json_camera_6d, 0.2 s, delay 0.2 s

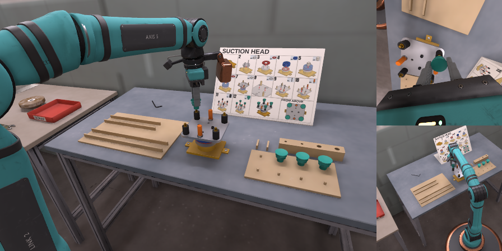R 28 -89 801, 8 86 51, -14 -49 86, 36. Camera 1315, -8 -86 -51
{"arm": {"position": [0.028, -0.089, 0.801], "rotation": [-0.987, 0.138, -0.078, -0.136, -0.495, 0.858], "gripper": 0.036}}

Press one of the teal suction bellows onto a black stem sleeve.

{"arm": {"position": [0.028, -0.079, 0.807], "rotation": [-0.987, 0.138, -0.078, -0.137, -0.495, 0.858], "gripper": 0.024}}
